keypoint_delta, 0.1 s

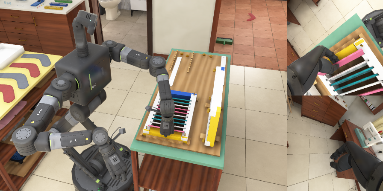R -129 1031 700, 1 100 0, 64 -1 -77, 9, tips 15 29 125, 24 51 126, 7 55 125, -10 43 56, -21 41 51. L 96 1096 1054, 18 74 65, 17 -67 72, 2, tips 15 -38 124, 24 -54 126, 6 -55 125, -10 -43 56, -22 -42 51. Base. Camera 1171, -2 63 78, 100 3 0

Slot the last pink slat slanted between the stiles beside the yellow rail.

R500500500503500496497500503t500500500i501502500m500500500r500500500l500500500 L500500500499503496501497502t503484494i498509497m500507497r500500500l500500500 B500500500
